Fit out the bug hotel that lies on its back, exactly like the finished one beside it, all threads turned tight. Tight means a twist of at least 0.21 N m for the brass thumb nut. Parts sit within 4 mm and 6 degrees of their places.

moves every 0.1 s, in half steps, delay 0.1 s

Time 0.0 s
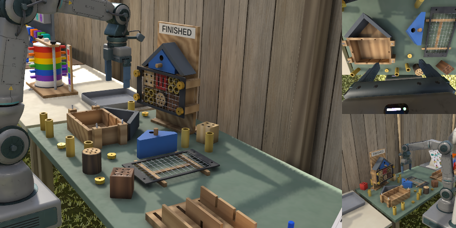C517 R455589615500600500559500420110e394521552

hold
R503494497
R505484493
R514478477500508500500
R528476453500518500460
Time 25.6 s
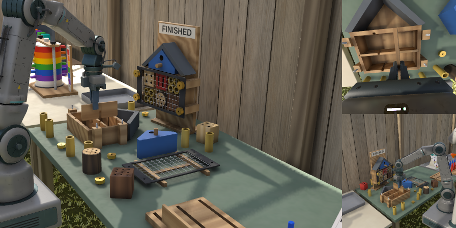C517 R431619637500600500552500414007e397524564

R499508499499500501500
R500506500
R500508500
R500510500
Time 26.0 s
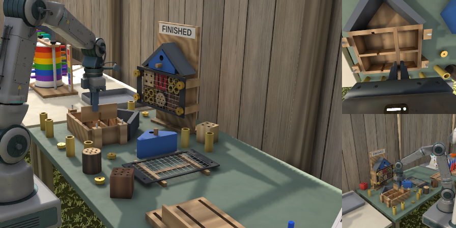C517 R431621636499600500552500414007e398524565

R500510500
R500510500
R500510500
R500510500
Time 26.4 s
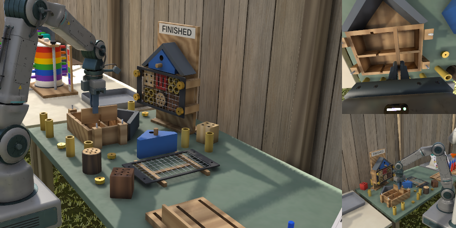C517 R431623637499600500552500414007e398525566

R500510500
R500512500
R500512500
R500510500
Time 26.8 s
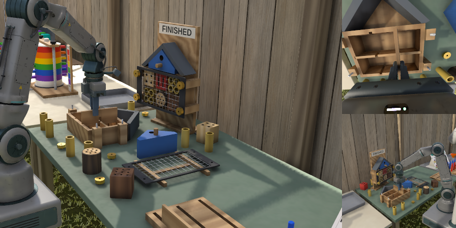C517 R431625637499600500552500414007e399525567

R501510499
R501510499
R500510500
R500510500
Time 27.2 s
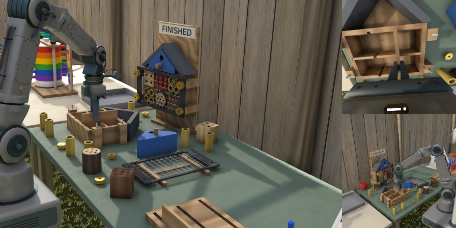C517 R431628636499600500552500415007e400525568

R500510500
R500510500
R500510500
R500512500
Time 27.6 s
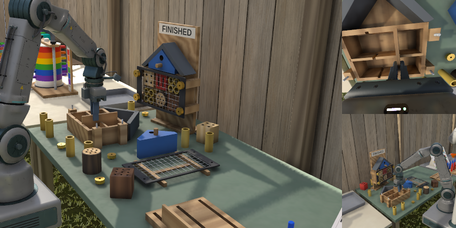C517 R431630637499600500552500414007e400526569

R500508500
R499504499
hold
hold
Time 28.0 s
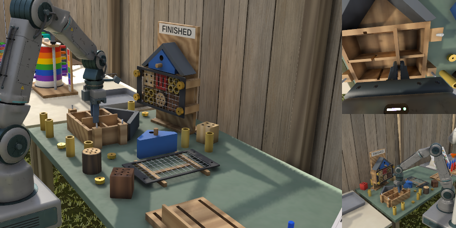C517 R431632637499600500552500414007e401526569

R500504500
R500510500
R500518500
R500522500
